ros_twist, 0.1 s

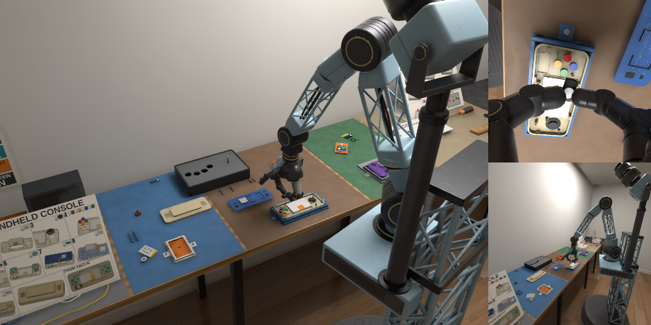R 496 71 92, 9 0 -100, 99 -6 9, 5, tips 0 -16 158, 30 111 167, 0 12 160, -30 111 167. Base. Camera -438 1036 1115, 65 -53 -55, -65 -76 -3

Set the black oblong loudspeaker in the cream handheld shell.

twist: {linear: {x: -0.079, y: 0.037, z: -0.135}, angular: {x: 0.03, y: 0.22, z: 0.14}}
gripper: {position: 0.000}
thumb: {thumb_x: 0.000, thumb_y: 0.000, thumb_z: 0.000}
index: {index_x: 0.000, index_y: 0.000, index_z: 0.000}
middle: {middle_x: 0.000, middle_y: 0.000, middle_z: 0.000}
ring: {ring_x: 0.000, ring_y: 0.000, ring_z: 0.000}
cmd_vel: {linear: {x: 0.000, y: 0.000}, angular: {z: 0.00}}
